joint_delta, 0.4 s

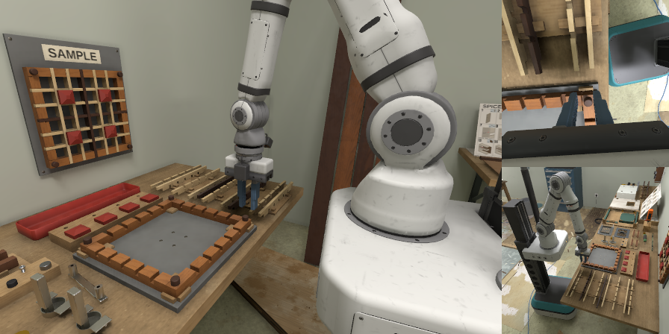R joints 16 25 143 1 12 81, 368 -88 65, 0 0 -100, -99 14 0, 23. Torso joints 530. Base. Camera 163 481 361, 31 -90 -31, -94 -33 1

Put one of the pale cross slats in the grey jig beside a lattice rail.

R638515447496539366495 B500500500
